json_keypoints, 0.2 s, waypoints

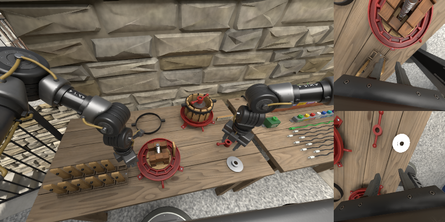R 400 -350 211, -1 1 -100, -83 -56 0, 50. L 379 124 196, 1 0 -100, -87 -50 -1, 33. Base. Camera 130 -10 773, 68 -8 -73, -12 -99 0
{"right": {"points": [400.7, -351.1, 330.7, 429.0, -330.8, 210.7, 371.1, -369.6, 210.7]}, "left": {"points": [377.9, 124.5, 315.5, 355.8, 111.2, 195.4, 401.6, 137.6, 195.7]}, "base": [0.0, 0.0, 0.000]}

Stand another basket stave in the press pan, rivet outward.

{"right": {"points": [400.6, -350.5, 331.2, 429.0, -330.4, 211.2, 371.1, -369.1, 211.2]}, "left": {"points": [361.8, 177.6, 299.1, 335.8, 171.3, 179.2, 387.2, 183.8, 179.0]}}
